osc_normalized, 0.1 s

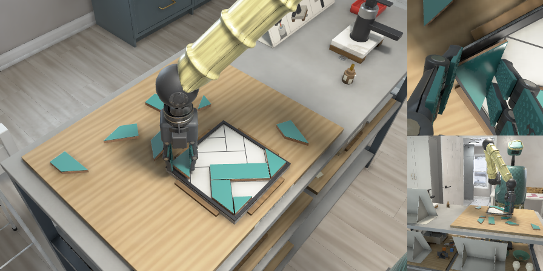R 686 -5 926, 0 0 -100, -69 -72 0, 40. Base. Camera 244 398 1675, 45 -49 -74, -72 -69 2

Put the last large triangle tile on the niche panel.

[-0.003, -0.004, -0.019, 0.000, 0.000, 0.000, 0.45, 0.000, 0.000, 0.000]
